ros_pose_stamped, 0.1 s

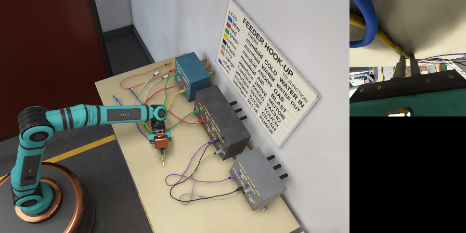R 717 -339 16, -36 -68 -64, 88 -47 0, 13. Camera 374 -826 1352, 34 40 -85, 79 -62 3
pose: {position: {x: 0.7167, y: -0.3389, z: 0.0157}, orientation: {x: 0.776, y: 0.468, z: -0.363, w: 0.217}}
gripper: {position: 0.0131}

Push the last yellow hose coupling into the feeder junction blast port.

pose: {position: {x: 0.7217, y: -0.3373, z: 0.0495}, orientation: {x: 0.754, y: 0.502, z: -0.353, w: 0.232}}
gripper: {position: 0.0000}
